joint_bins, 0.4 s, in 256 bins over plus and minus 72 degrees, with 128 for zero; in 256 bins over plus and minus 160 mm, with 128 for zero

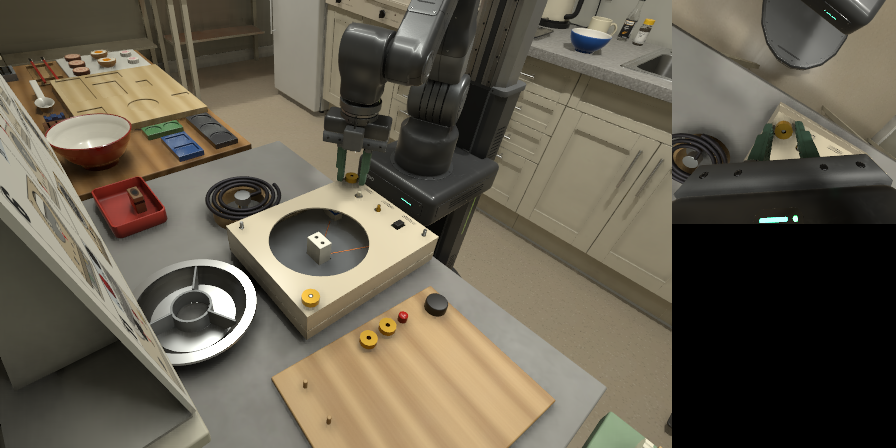R joints -23 17 111 0 52 167, 388 70 934, 0 0 -100, -59 81 0, 31. Torso joints 415. Base. Camera 841 507 1345, -53 -55 -65, -76 65 8

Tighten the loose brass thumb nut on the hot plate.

128 128 128 128 128 75 72 128 128 128 128
